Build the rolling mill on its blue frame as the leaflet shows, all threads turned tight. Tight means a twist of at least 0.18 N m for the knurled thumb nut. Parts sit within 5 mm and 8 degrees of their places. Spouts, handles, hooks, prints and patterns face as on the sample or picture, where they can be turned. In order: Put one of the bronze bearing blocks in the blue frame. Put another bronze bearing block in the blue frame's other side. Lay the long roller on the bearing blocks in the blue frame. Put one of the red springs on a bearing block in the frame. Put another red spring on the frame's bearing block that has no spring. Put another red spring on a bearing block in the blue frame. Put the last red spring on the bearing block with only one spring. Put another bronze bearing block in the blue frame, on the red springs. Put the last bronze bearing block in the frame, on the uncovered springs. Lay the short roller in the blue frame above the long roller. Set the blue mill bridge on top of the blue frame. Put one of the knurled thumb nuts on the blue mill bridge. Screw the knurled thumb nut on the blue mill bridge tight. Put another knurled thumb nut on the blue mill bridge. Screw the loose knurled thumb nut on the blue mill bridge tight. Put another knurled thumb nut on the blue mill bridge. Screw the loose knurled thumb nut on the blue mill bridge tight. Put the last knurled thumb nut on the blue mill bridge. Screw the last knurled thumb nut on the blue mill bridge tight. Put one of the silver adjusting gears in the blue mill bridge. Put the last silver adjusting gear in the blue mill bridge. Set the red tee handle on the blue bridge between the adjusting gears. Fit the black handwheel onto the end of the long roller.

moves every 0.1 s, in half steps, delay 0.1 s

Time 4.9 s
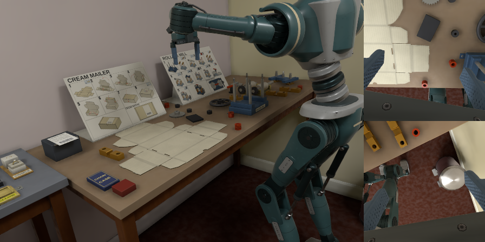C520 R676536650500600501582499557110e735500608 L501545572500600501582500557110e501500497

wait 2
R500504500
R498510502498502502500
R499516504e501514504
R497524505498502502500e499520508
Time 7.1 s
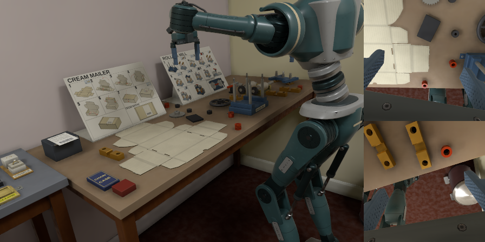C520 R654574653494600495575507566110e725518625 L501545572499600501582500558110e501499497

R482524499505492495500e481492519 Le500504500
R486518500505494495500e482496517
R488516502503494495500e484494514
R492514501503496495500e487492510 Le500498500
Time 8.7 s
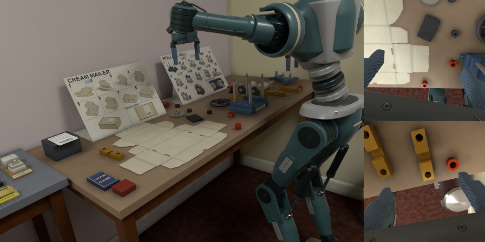C520 R649584653500600500570500572090e719517630 L501545572499600501582500558110e501499497

R500568500500500500465
R502558500
R502540500
R500522500
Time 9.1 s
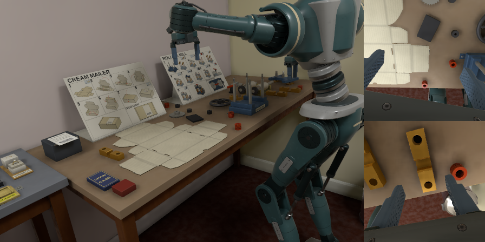C520 R649598653500600500570500572050e717520631 L501545572499600501582500558110e501499497

hold
hold
hold
R500512502
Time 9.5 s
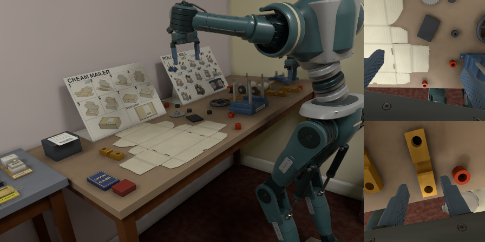C520 R649600653500600500570500572046e716520631 L501545572499600501582500558110e501499497

R500526502
R500542502
R498550502
R498546502e485506510
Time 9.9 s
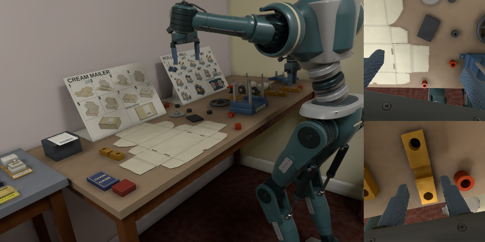C520 R649608653500600500570500572046e714523633 L501545572499600501582500558110e501499497

R500532500
R500514500
hold
hold
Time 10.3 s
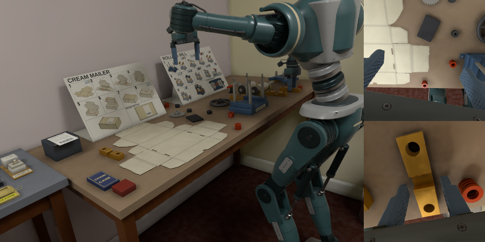C520 R649612654500600500570500572046e713523634 L501545572499600501582500558110e501499497

R500500500500500502460
R500500500500500502460
R500500500500500500460
R500500500500500500466
hold
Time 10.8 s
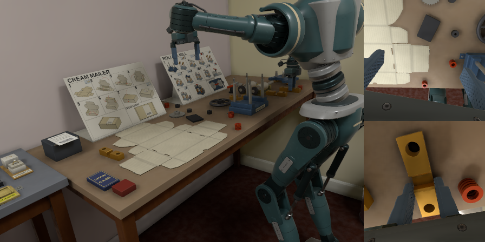C520 R649612654500600500570500572029e713523634 L501545572499600501582500558110e501499497

hold
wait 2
R500488500
R498472498
R491446495
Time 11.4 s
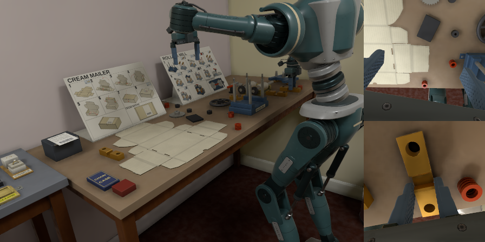C520 R649611654500600500570500572028e713523633 L501545572499600501582500558110e501499497

R482422488
R466418473
R445424457502498500500
R433436445
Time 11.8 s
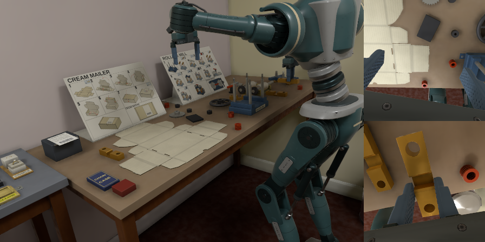C520 R642594648500600501569500572028e713519634 L501545572499600501582500558110e501499497

R427444442e448482532
R427448440e436480534
R425448440e428480533 Le500504498
R426450438e421480530
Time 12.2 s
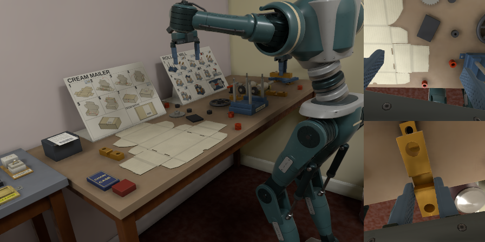C520 R629585637500600501569499572028e704517639 L501545572499600501582500558110e501499497

R426448438500498500500e417476526
R427448440e410476521
R425448440e405474516
R425448440e406470510
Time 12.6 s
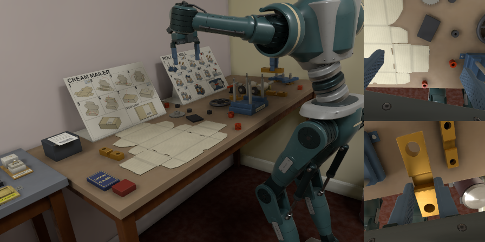C520 R611573622500600501569499573028e681510646 L501545572499600501582500558110e501500497

R429450440e409468503
R433452443
R440458452
R457468466
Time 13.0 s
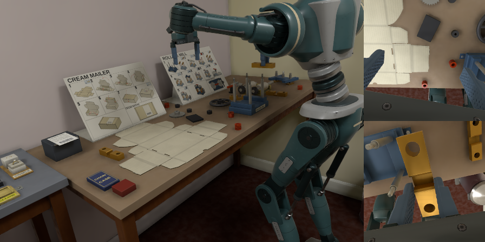C520 R598564612500600501569499573028e667506646 L501545572499600501582500558110e501499497

R472480478
R488490490
hold
R500498502500498500500
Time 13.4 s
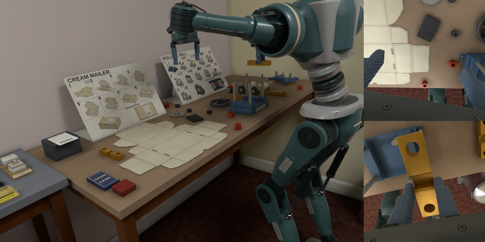C520 R593561608500600501569500573028e658503644 L501545572499600501582500558110e501499497

hold
R500498500
R500498498
R493502493
R482508486500500502500
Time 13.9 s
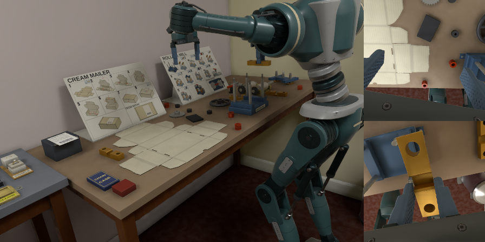C520 R593561608500600501568500573028e657503644 L501545572499600501582500558110e501499497

R471516478498502502500
R466526473498502502500
R475536479
R486542490
